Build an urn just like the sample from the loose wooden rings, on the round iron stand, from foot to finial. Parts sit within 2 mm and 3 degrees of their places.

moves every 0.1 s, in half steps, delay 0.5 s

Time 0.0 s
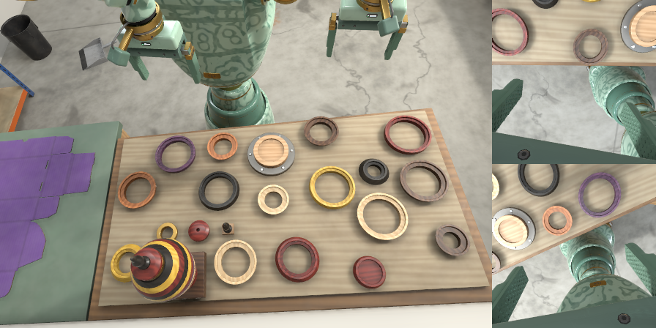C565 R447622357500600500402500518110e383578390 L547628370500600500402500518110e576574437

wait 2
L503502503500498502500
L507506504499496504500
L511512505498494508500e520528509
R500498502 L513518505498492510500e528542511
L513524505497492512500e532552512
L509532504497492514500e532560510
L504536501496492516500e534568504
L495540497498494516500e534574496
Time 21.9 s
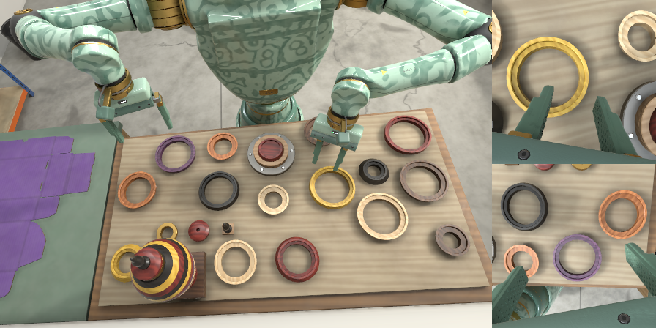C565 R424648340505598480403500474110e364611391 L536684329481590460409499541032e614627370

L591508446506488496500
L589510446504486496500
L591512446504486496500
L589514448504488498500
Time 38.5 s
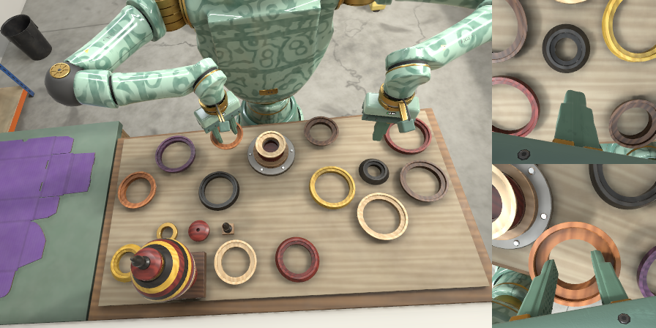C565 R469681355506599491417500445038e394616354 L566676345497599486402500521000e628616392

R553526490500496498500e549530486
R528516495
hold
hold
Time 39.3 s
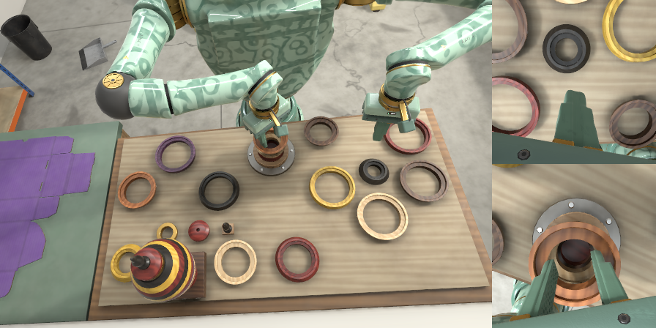C565 R498681349506600493421500438038e425614342 L566676344497599486402500521000e628616392

R498514500
R500514500
R500510500
R500508500
R500508502
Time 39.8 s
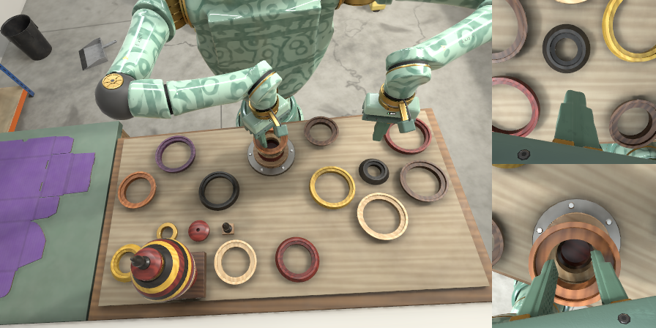C565 R498681349507599492421500438038e424615342 L566676344497599486402500521000e628616392

R500506502
R500504500
hold
hold
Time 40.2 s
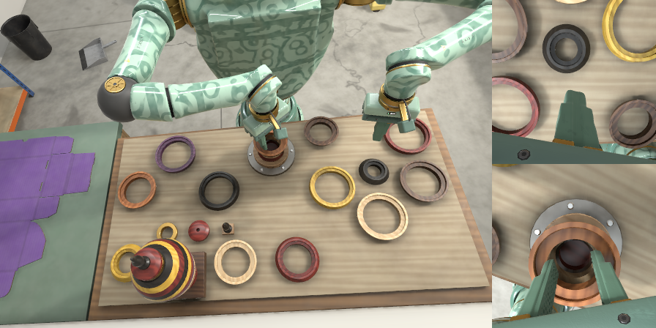C565 R498684349506599492421500438038e425617341 L566676344497599486402500521000e628616392

R498502500498500500490
R500502500498500500490
R500500500500500500490
R500498502500500500486
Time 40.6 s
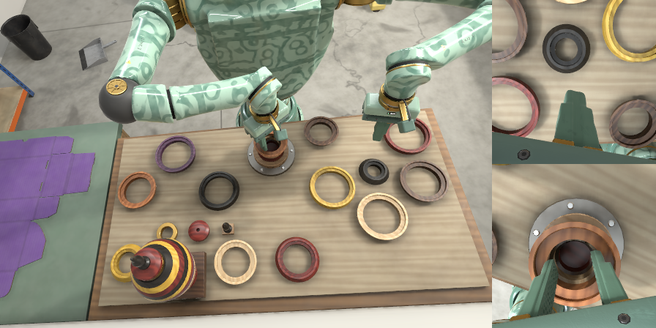C565 R498686349507599492421500438038e425618341 L566676345497599486402500521000e628616392

hold
hold
R498488502 L494498504500500500525
R494466504 L486498509502502500500
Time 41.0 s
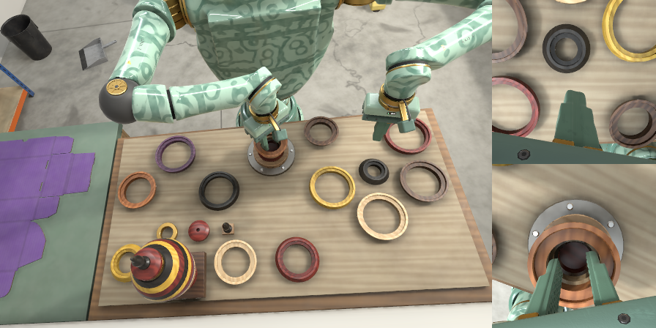C565 R498686349507599491421500438028e425618341 L566676344497599486402500521000e628616392

R470456499500504500500 L473502519502504498500
R430462491500508500500 L461510528502506498500
R401474483500512500500e398488531 L450518532504508498500
R391482481500516500500e386496543 L446524536508512498500
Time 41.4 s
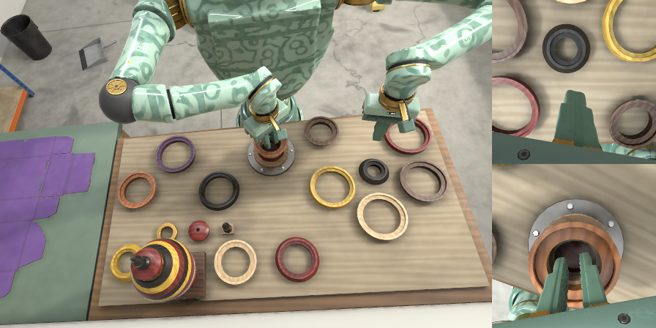C565 R498686349507599492421500438014e425618341 L566676345497599486402500521000e628616392

R389488481500518500500e391500553 L448530536508514498500
R389490481498520500500e393504563 L448532536508514498500
R389492481498522500500 L448536538508514496500
R387494481498522500500 L448536536508514496500
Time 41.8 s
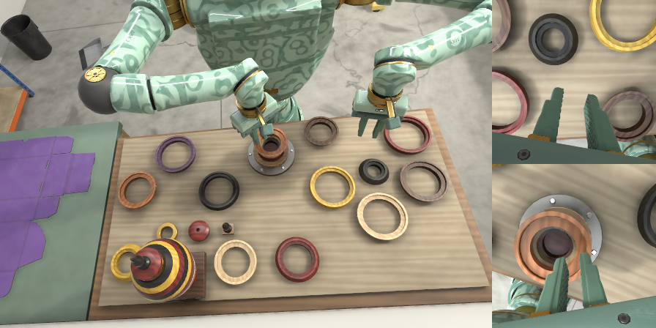C565 R488678348507599491419500441014e417612344 L560677349497599488403500524025e626616388

R387498481498520502500 L452536534506512498500
R391500479498516502500 L459534530506510500500
R403504481498514502500 L467530524504508500500
R421506484500510500500 L473524519502504500500
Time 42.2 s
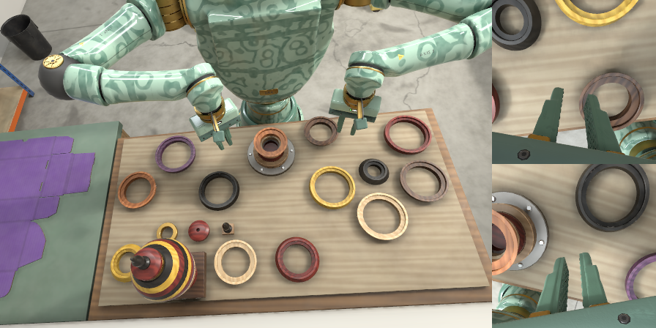C565 R465675343506599489412501453014e392612355 L549684356499600494406501533025e620617377

R448506490500506500500 L483516513502502500500
hold
R496500500
hold
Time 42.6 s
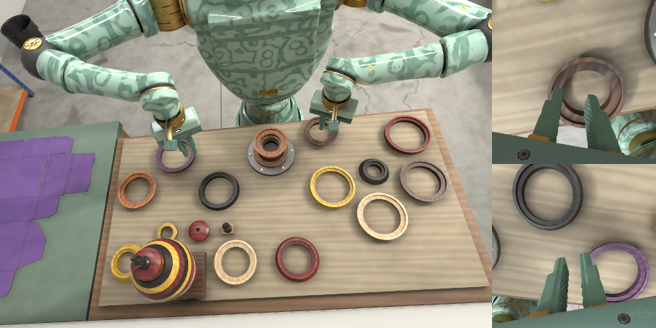C565 R441675339505599487406500466014e374615372 L539692363500600499409500542025e610621367

hold
L500510502
L502520506
L502524504
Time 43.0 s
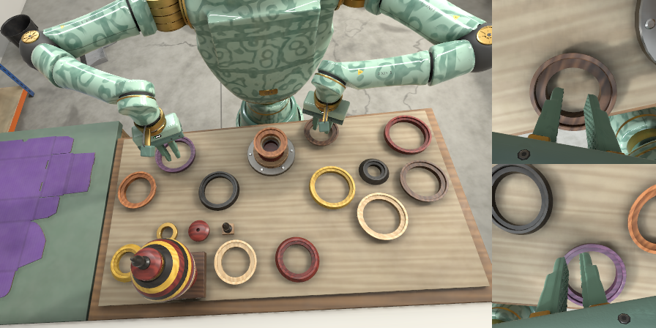C565 R432676337505599487405501469014e368618382 L536695365500600500410500543025e606624363

L500520502
L500514502
L500508502500502500519
hold
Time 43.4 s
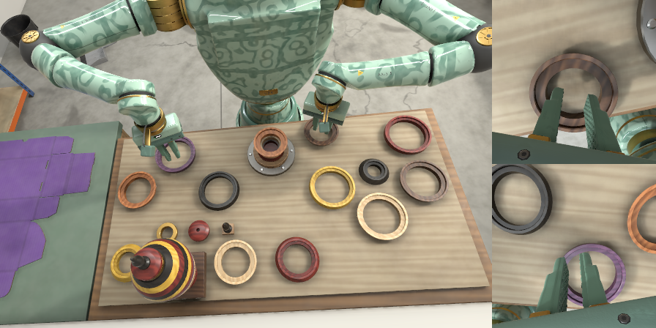C565 R432676337505599487405500469014e368618382 L536696365500600500410500543025e606624363

L500500500500502500526
hold
L500500500498502500500
hold
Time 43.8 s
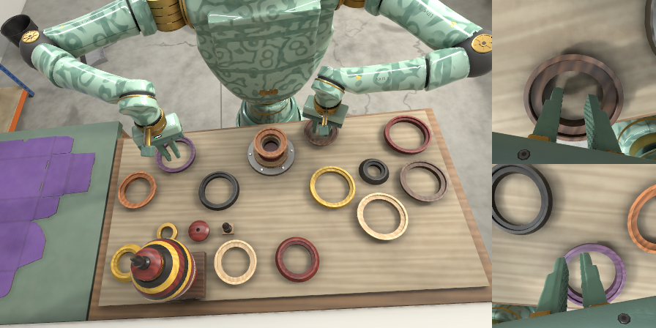C565 R432676337505599487405500469014e368618382 L536700366500600500410500543025e606628363

hold
R515498479498502500518 L500484500
R530498455496506500500 L496466498
R545498434494512500500 L490448496500502500500
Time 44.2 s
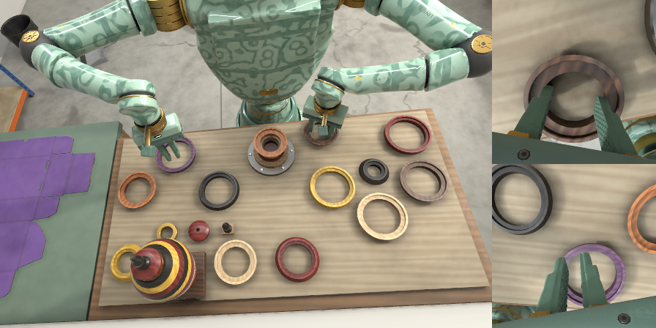C565 R432676337505599487405500469014e368618382 L536700366500600500410500544046e606628364

R554496418492516500500 L482436493
R558496411490520500500 L474428491500504500500
R560498411488524499500 L467428486500504500500
R562502411486526499500 L457434482502504500500
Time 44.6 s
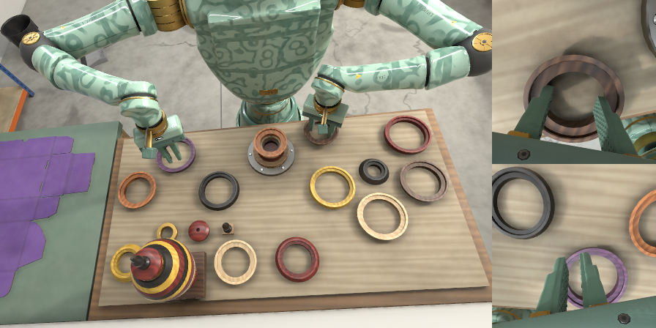C565 R434676334504599486405500470014e369617380 L536698366500600499410500545046e606627363

R560506411484526499500 L447442480502504500500
R560510411484526499500 L437456475500504500500
R560514413484526499500 L431470473500506500500
R560526417486524499500 L427488471e429498471
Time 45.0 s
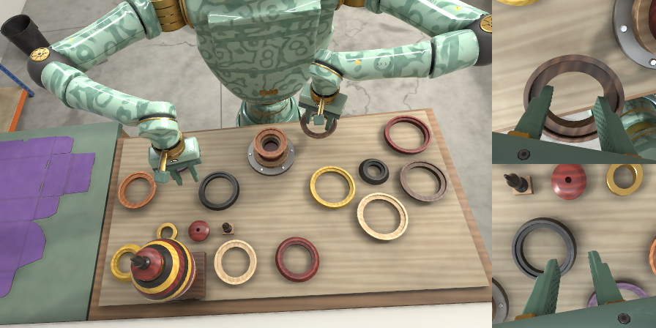C565 R445675317502598480401499483032e380616365 L531684364500600499412500547046e603617361

R558538419486522499500 L427502471500504502500e429512473
R547554426486520499500 L431516473498504502500e433518477
R537564434488518497500 L435522473e439524479
R524556447490514498500 L449522480498502500500
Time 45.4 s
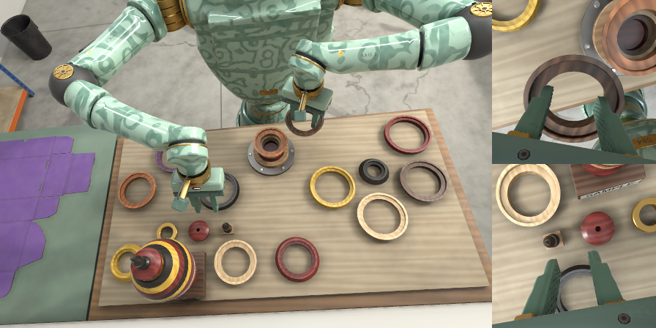C565 R459677297497596471400498503032e396616352 L519673359500600500413500549046e592606356

R514544461494508500500 L465518486
R507522478 L482510493
hold
hold
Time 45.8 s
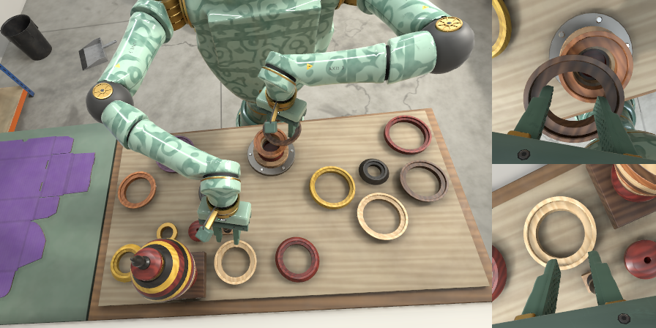C565 R470687281492593463402499519032e415621343 L504674353500600500415500552046e577607350

hold
hold
hold
R496508496 L500506502
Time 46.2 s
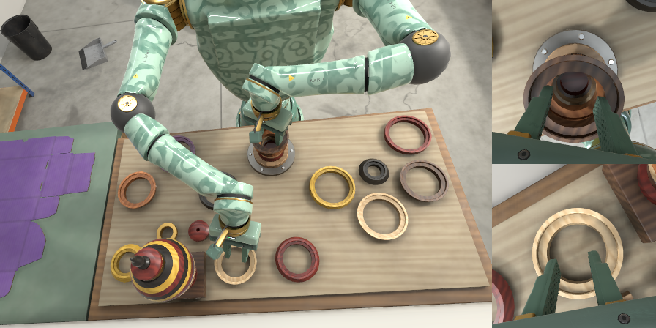C565 R473695274490592461403500524032e425629341 L498677350501600500415501553046e568610348

R492518490 L500514502
R492524490 L500514502
R496520492498502500500 L500510500
R500514496 L500508502
R500508498500500500519 L500508502
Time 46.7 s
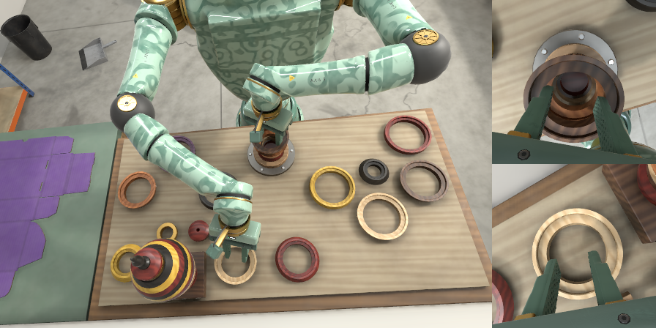C565 R473695274490591461403500524032e425629341 L498678350500600500415500553046e569610348

L500506502
R500498500500498500525 L500504500
hold
R500498500500498500500
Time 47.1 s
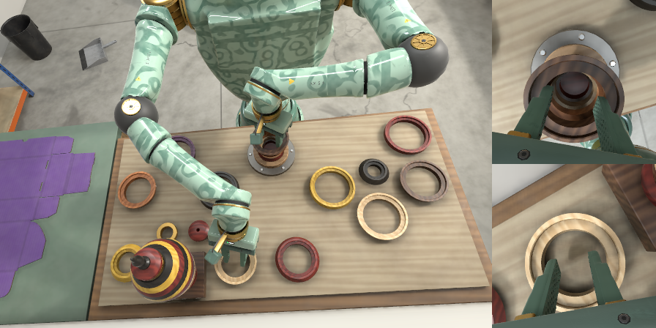C565 R471699271490591461403500524032e426632341 L498680350500600500415501553046e569612348

hold
hold
R500498502
hold
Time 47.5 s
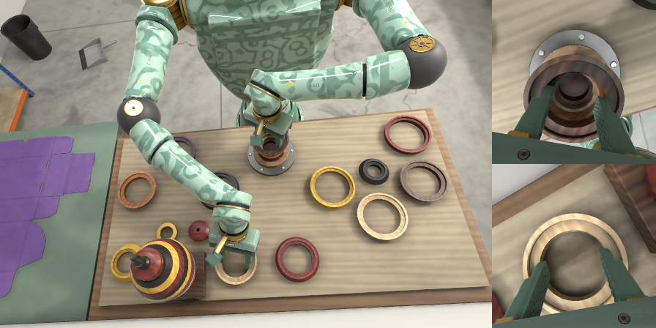C565 R471701271490591461403500524056e427632341 L498682350500600500415500553046e568613348

hold
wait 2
L502502502
hold
L502502502500502500500
